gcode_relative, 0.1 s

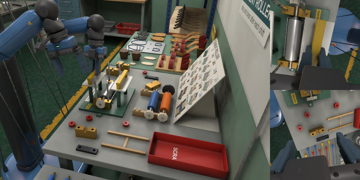R 362 -139 1082, 29 -1 -96, 96 -1 29, 92. L 359 55 978, 0 -26 -96, -100 0 0, 17. Base. Camera 744 -787 1467, -18 82 -54, 97 24 3

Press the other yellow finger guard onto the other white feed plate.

T1 G91 G1 X3.5 Y-4.6 Z-8.6 A2.1 B1.0 C0.5 S92.0
T2 G91 G1 X0.5 Y0.0 Z-0.5 A0.0 B0.0 C0.0 S27.7
